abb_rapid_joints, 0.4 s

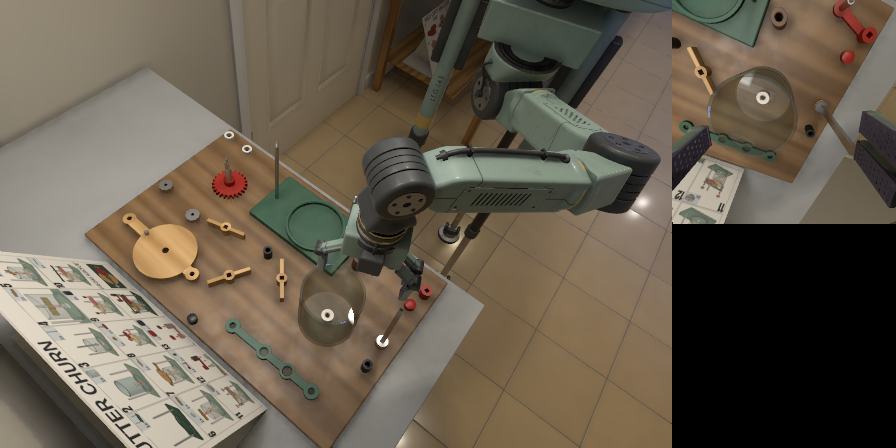R joints -31 113 81 84 -112 -101 -64, 745 -136 193, -1 0 -100, -12 99 0, 120. Torso joints 618. Base. Camera 1068 -128 807, -54 -11 -84, -36 93 11
MoveAbsJ [-30.9,112.6,81.0,83.9,-112.1,-101.0,-63.6], vmax, fine, tool0;
g_MoveTo 119.9;
Set_torso [617.7];
Set_base [0.0,0.0,0.0];

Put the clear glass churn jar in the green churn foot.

MoveAbsJ [-26.8,110.0,85.1,83.0,-109.4,-96.9,-65.6], vmax, fine, tool0;
